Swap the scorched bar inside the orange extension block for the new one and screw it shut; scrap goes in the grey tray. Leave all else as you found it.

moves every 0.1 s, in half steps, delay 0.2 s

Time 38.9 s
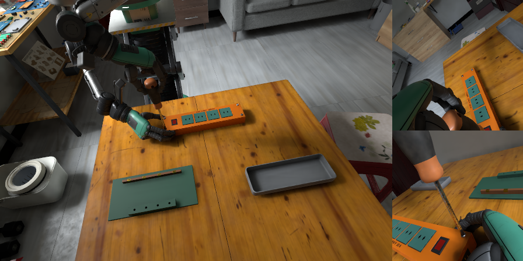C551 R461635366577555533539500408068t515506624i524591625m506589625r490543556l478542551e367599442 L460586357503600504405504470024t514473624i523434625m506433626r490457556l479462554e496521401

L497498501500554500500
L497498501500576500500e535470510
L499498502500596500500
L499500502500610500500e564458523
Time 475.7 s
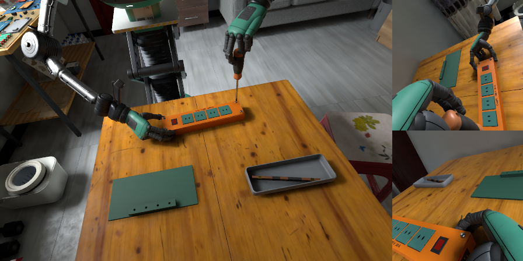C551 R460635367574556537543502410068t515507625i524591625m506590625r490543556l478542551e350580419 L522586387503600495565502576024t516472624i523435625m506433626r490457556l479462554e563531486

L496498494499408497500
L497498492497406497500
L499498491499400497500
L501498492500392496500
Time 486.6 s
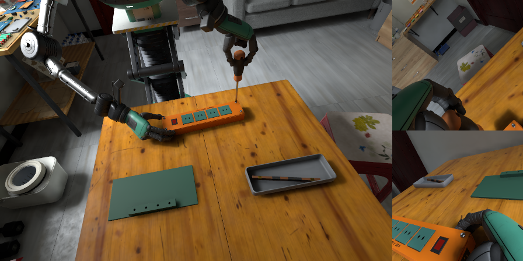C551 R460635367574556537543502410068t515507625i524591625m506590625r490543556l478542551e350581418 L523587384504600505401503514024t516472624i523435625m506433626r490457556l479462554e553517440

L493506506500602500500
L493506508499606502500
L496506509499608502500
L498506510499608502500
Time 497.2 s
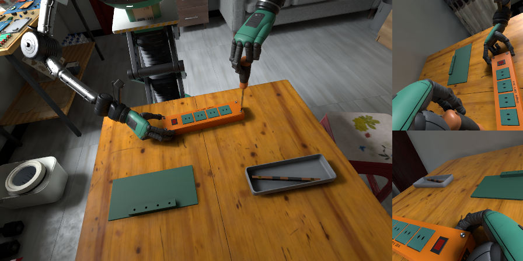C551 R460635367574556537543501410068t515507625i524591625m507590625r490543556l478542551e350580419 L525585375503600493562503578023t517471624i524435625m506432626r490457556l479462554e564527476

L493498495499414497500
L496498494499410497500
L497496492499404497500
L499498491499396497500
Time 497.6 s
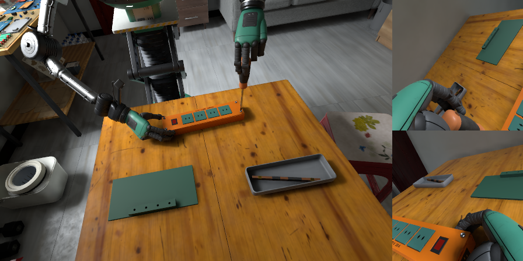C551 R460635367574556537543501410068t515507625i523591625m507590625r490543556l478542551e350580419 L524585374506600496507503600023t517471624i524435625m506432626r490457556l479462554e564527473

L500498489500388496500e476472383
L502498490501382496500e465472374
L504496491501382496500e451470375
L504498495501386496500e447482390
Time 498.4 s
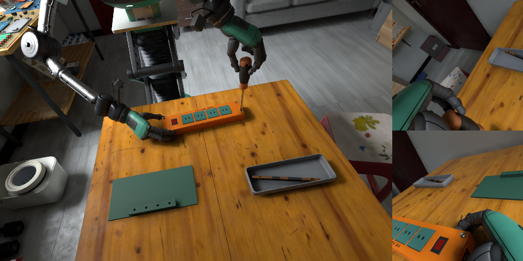C551 R460635367574556537543501410068t515507625i523591625m507590625r490543556l478542551e350580419 L525585371505600505401504513023t517471624i524435625m506432626r490457556l479462554e550521435

L502496501503460499500e477480476
L502496501
L502500501500494500500
L500498500
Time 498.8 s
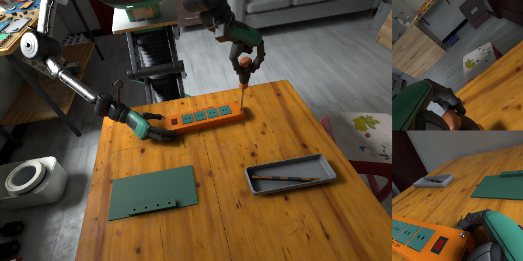C551 R460635367575556537543501410068t515507625i524591625m507590625r490543556l478542551e350581418 L526585371502600508403504475023t517471624i524435625m506432626r490457556l479462554e545517429

hold
Ri500484500m499484498 L499500502
L499504502
L501508503
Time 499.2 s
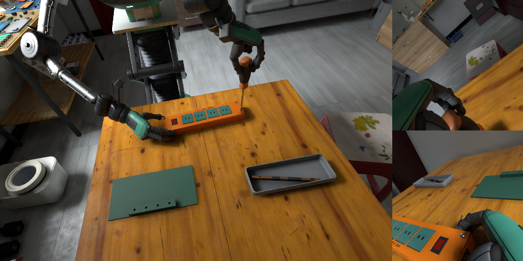C551 R460635367574556537543501410068t515507625i524591625m507590625r490543556l478542551e350580418 L526585371502600508403504475023t517471624i524435625m506432626r490457556l479462554e546518429

L500510500
L500510500
hold
hold
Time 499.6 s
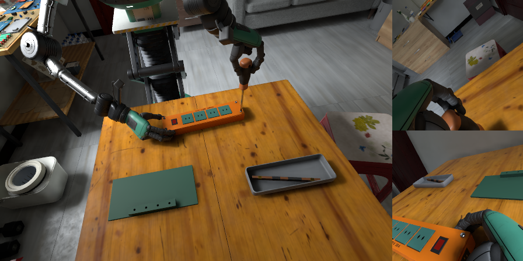C551 R460635367574556537543501410068t515507625i524591625m506590625r490543556l478542551e350580418 L526586371502600508403504475023t517471624i524435625m506432626r490457556l479462554e545518429

L499506502500510500500
L499506502500520500500
L499504502500536500500
L499504502501548503500e519488527
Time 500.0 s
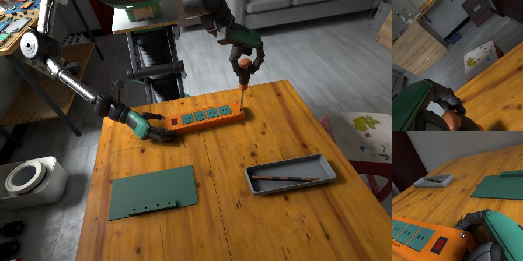C551 R460635367574556537543502410068t515507625i524591625m506590625r490543556l478542551e350580418 L526587371503600507401504484023t517471624i524435625m506432626r490457556l479462554e546518430

L497504503501566503500
L496504505500580500500
L495504507500596500500
L495504507499606502500e549508591
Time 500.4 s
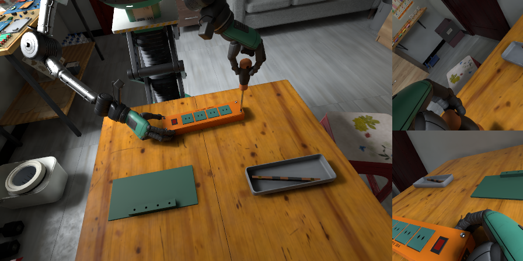C551 R460635367574556537543501410068t515507625i524591625m506590625r490543556l478542551e350580419 L525587371506600506403504524023t517471624i524435625m506432626r490457556l479462554e551516437

L496506509501610503500e550514606
L496506511501612503500e546532620
L497506512499612502500e537548623
L501506509499610502500
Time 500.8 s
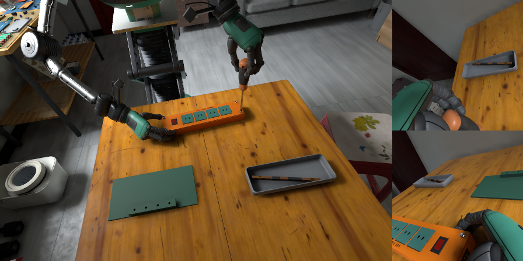C551 R460635367575556537543502410068t515507625i524591625m506590625r490543556l478542551e350580419 L524586372508600501454503589023t517471624i524435625m506432626r490457556l479462554e561519457

L503506508499602502500
L503506508499594504500
L503506508499588504500
L506506507499584502500
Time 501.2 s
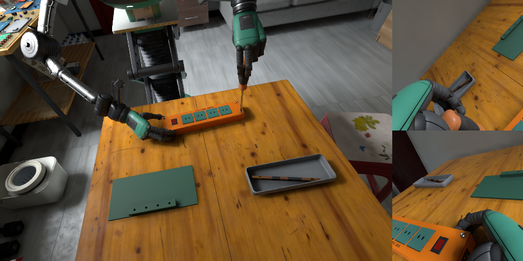C551 R460635367574556537543502410068t515507625i524591625m506590625r490543556l478542551e350580419 L524587374507600496514503599023t517471624i524435625m506432626r490457556l479462554e564527474

L507506505499582502500
L507506503499584502500
L507506503501586503500
L507506503501592503500
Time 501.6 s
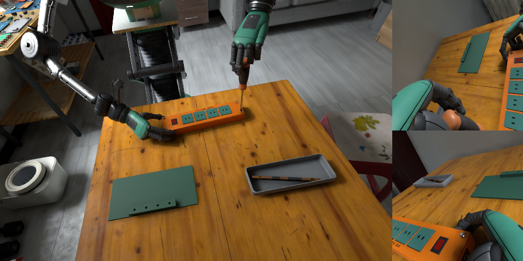C551 R460635367574556537543501410068t515507625i524591625m506590625r490543556l478542551e350580419 L525587374504600493566503575023t517471624i524435625m506432626r490457556l479462554e564527474

L506506500501600503500
L507506499499608502500
L507506499501612503500
L505506498501614503500e460492385
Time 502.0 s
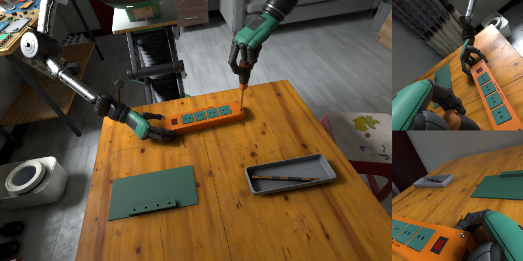C551 R460635367574556537543501410068t515507625i524591625m506590625r490543556l478542551e350580418 L526587375498600492598503517023t517471624i524435625m506432626r490457556l479462554e562525460

L506506496502612501500
L505504493500612500500
L502506494500612500500e441496405
L502506494502610501500
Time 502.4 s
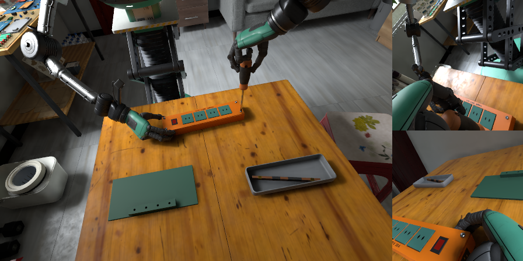C551 R460635367574556537543502410068t515507625i524591625m506590625r490543556l478542551e350580419 L527587374492600496576504435023t517471624i524435625m506432626r490457556l479462554e553524439

L502504494503598499500e447490438
L500504496501582498500
L500504496501562498500
L501502498501544498500
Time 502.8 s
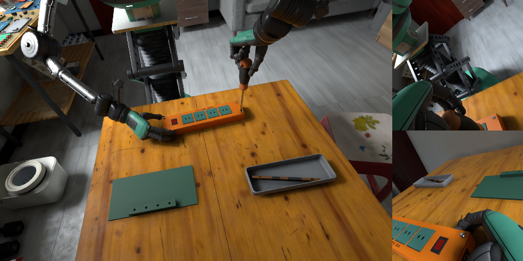C551 R460635367574556537543501410068t515507625i524591625m506590625r490543556l478542551e350580419 L527587373492600501528504404023t517471624i524435625m506432626r490457556l479462554e544522426

L501494498
L500488500500502500500
L502488501500484500500
L501494503500468500500e509494510
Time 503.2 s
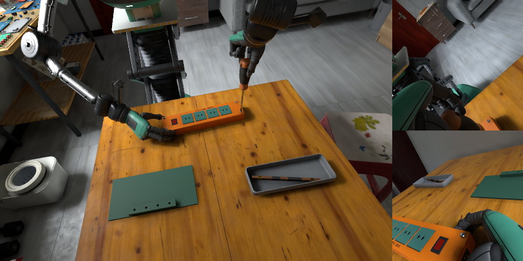C551 R460635367574556537543502410068t515507625i524591625m506590625r490543556l478542551e350580419 L527586373493600503510504401023t517471624i524435625m506432626r490457556l479462554e542522424

L500498504500446500500
L500498506500424500500
L499500508500404500500
L498500510500390500500
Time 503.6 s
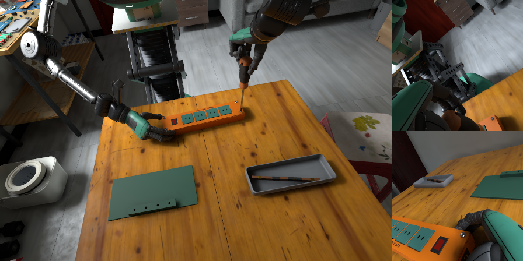C551 R460635367575556537543502410068t515507625i524591625m506590625r490543556l478542551e350580419 L527585373492600500544504410023t517471624i524435625m506432626r490457556l479462554e546522429

L497498507500384500500e560504593
L495496507500382500500e556498607
L491498505500382500500
L491498505498382499500
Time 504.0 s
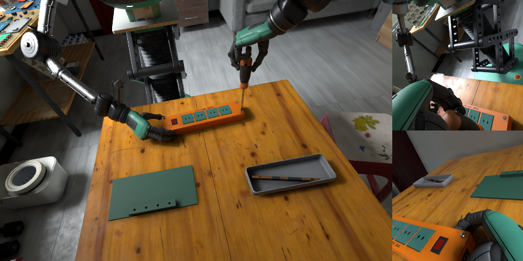C551 R460635367574556537543502410068t515507625i524591625m506590625r490543556l478542551e350580419 L527585374496600495597503478023t517471624i524435625m506432626r490457556l479462554e557523445

L492498503497382501500
L493498501497386501500
L492498499498398499500
L493496497498408499500
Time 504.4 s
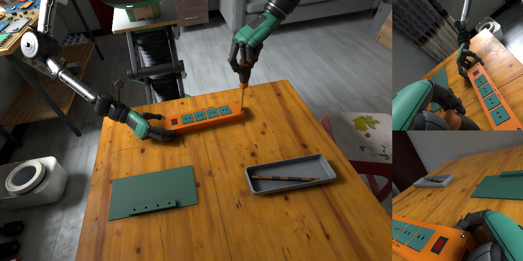C551 R460635367574556537543502410068t515507625i524591625m506590625r490543556l478542551e350580419 L526586375501600494583503555023t517471624i524435625m506432626r490457556l479462554e563526467

L493498497498412499500
L493498497498414499500
L493498495499416497500
L496498494499414497500
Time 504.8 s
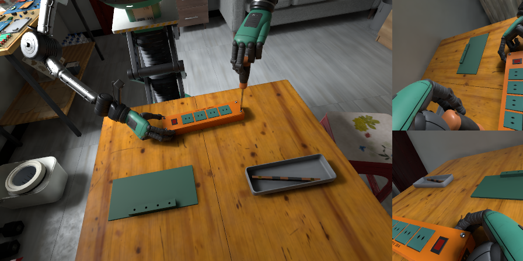C551 R460635367574556537543502410068t515507625i524591625m506590625r490543556l478542551e350580419 L525586374504600495543503590023t517471624i524435625m506432626r490457556l479462554e564528476

L498498495499410497500
L499498493497406497500
L499496491500396496500e489472409
L500498489500388496500
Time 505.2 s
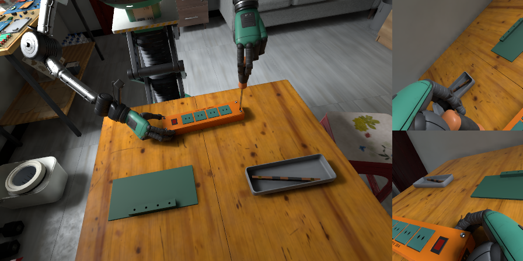C551 R460635367574556537543502410068t515507625i524591625m506590625r490543556l478542551e350580419 L524586373506600498473503596023t517471624i524435625m506432626r490457556l479462554e564527470

L504496491500382494500
L503498493501382496500e452474377
L504496495501386496500e447478390
L504496495501394496500
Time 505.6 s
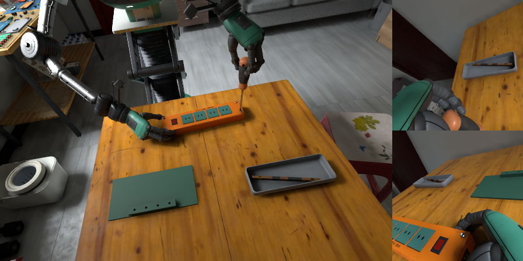C551 R460635367574556537543501410068t515507625i524591625m506590625r490543556l478542551e350580419 L525585372505600503412503546023t517471624i524435625m506432626r490457556l479462554e557521447

L503498499503408497500e454498427
L504498500503424497500e460490445
Rt503529496i498484500 L504496500503444497500e469478464
L503496499501462498500e477482476
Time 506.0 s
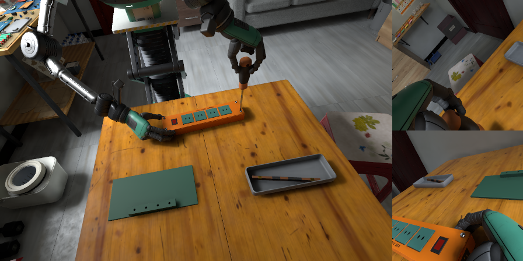C551 R460635367574556537543502410068t515507625i524591625m506590625r490543556l478542551e350580419 L526585371503600507401504487023t517471624i524435625m506432626r490457556l479462554e548519432

L500498500500480500500
hold
hold
hold
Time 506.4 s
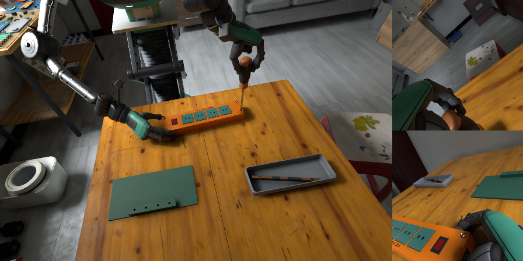C551 R460635367574556537543501410068t515507625i524591625m506590625r490543556l478542551e350580419 L526585371502600507403504475023t517471624i524435625m506432626r490457556l479462554e546517429

L499500502503502499500
L499502502
L499504502
L500506500
L500508500
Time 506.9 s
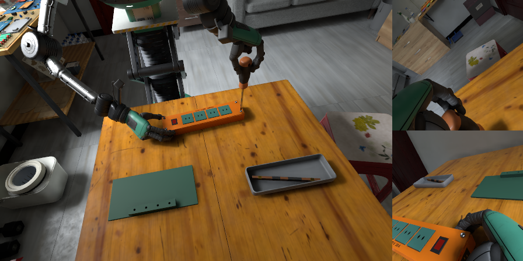C551 R460635367574556537543501410068t515507625i524591625m506590625r490543556l478542551e350580419 L526586371502600508403504476023t517471624i524435625m506432626r490457556l479462554e545517429

L500510500
hold
hold
hold
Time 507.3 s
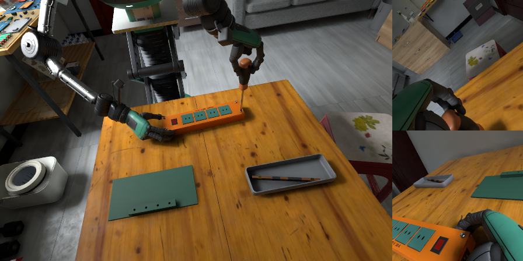C551 R460635367574556537543501410068t515508625i524591625m506590625r490543556l478542551e350580419 L526587371502600508403504476023t517471624i524435625m506432626r490457556l479462554e545518429

L499506502500510500500
L499504502500522500500
L499504504500536500500e514492519
L497504503500548500500
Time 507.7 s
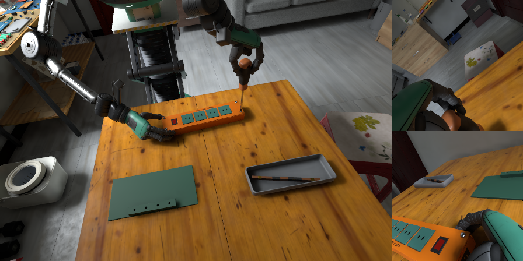C551 R460635367575556537544501410068t515507625i524591625m506590625r490543556l478542551e350581419 L525587371503600508402505482023t517471624i524435625m506432626r490457556l479462554e546518430

L496504505501566503500
L496504505501580503500e537494554
L497506507499596502500
Rt502529496 L496506509499606502500e551506594
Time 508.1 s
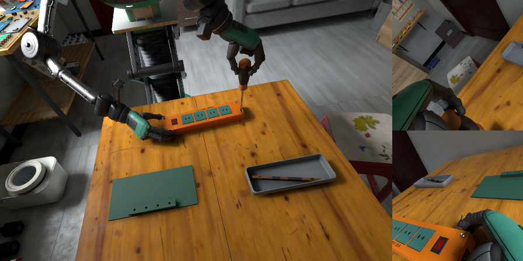C551 R460635367575556537543501410068t515507625i524591625m506590625r490543556l478542551e350581419 L525587372506600506405504532023t517471624i524435625m506432626r490457556l479462554e551516437

L496506511501610503500e551526609
L498506510499612502500e546544622
L500506511499612502500
L502506512499610502500
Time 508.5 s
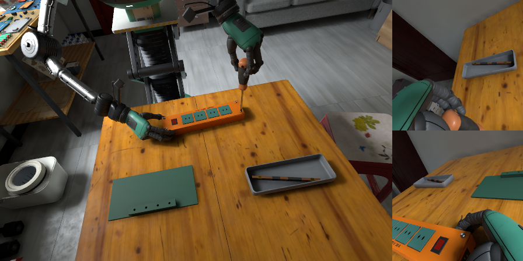C551 R460635367575556537543501410068t515508625i523591625m506590625r490543556l478542551e350581419 L524587373508600501446504584023t517471624i524435625m506432626r490457556l479462554e561520457

L503506510499602502500
L503506508499594502500
L506506507499588502500
L507506505499584504500
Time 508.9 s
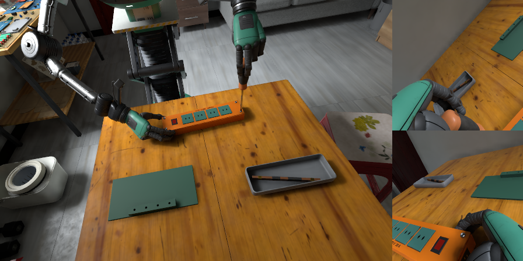C551 R460635367575556537543501410068t515508625i523591625m506590625r490543556l478542551e350580419 L524587374508600496514503599023t517471624i524435625m506432626r490457556l479462554e564527475

L507506503499582504500
L507506503501586503500
L507506503501590503500
L508506501499596502500
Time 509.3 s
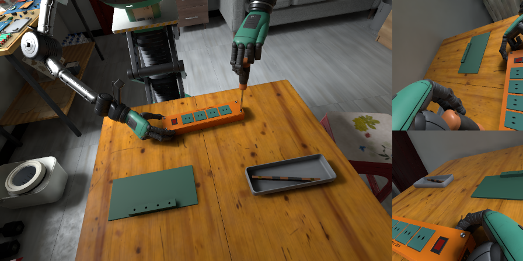C551 R460635367575556537543501410068t515508625i523591625m506590625r490543556l478542551e350580419 L525587375503600492573503569023t517471624i524435625m506432626r490457556l479462554e564527474

L506506500499602502500
L507506499501608503500e480486399
L506506496501612503500
L507506494502612501500
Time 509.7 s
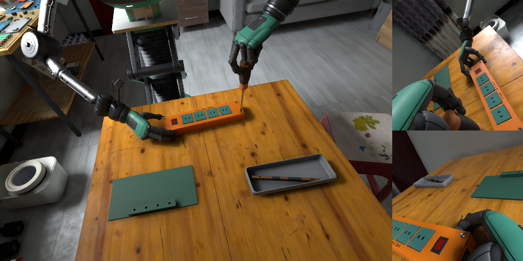C551 R460635367575556537543501410068t515507625i523591625m506590625r490543556l478542551e350580419 L527587375496600492600504504023t517471624i524435625m506432626r490457556l479462554e562524460

L504506495502612501500e450494389
L504506495502612501500
Rt501529496 L503506493500612500500
L500506494500608500500e442492420
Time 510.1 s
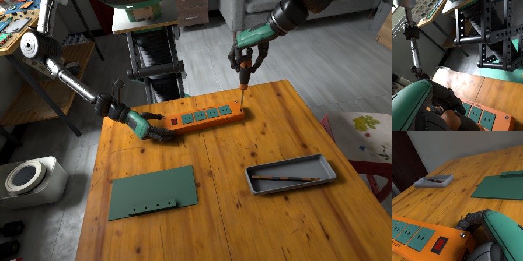C551 R460635367574556537543501410068t515507625i523591625m506590625r490543556l478542551e350580419 L527587374492600496580504440023t517471624i524435625m506432626r490457556l479462554e553523438

L500506494501596498500
L500504496501580498500
L501504496503562499500e472494474
L501502498503542499500
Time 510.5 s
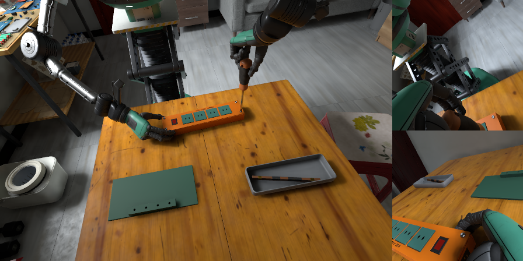C551 R460635367575556537543501410068t515507625i523591625m506590625r490543556l478542551e350580419 L527587373491600502526504404023t517471624i524435625m506432626r490457556l479462554e543522426

L500494500
L499488502500500500500
L502488501498484499500
L501494503500466500500
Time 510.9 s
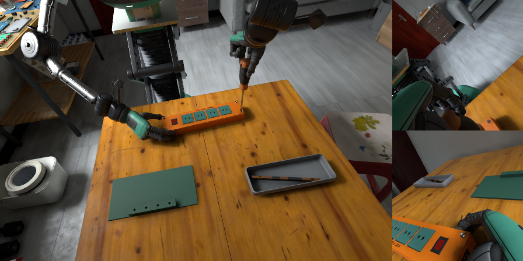C551 R460635367575556537543501410068t515507625i523591625m506590625r490543556l478542551e350580419 L528586373492600504510505401023t516471624i524435625m506432626r490457556l479462554e541521424

L500498504500442500500
L500500506500422500500e533504535
L499500508500402500500
L499498508500388500500
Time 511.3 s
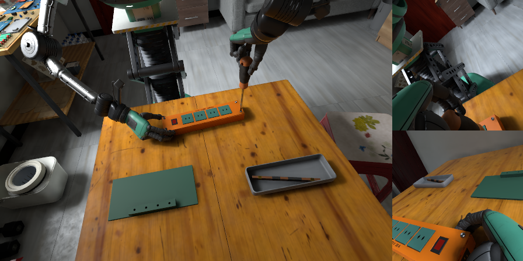C551 R460635367575556537543501410068t515507625i523591625m506590625r490543556l478542551e350580419 L528586373492600501544504410023t516471624i524435625m506432626r490457556l479462554e546522429

L499498508500382500500
L497498507500382500500e558504612
L493498506500382500500e550504617
L491498505499382502500e540508620
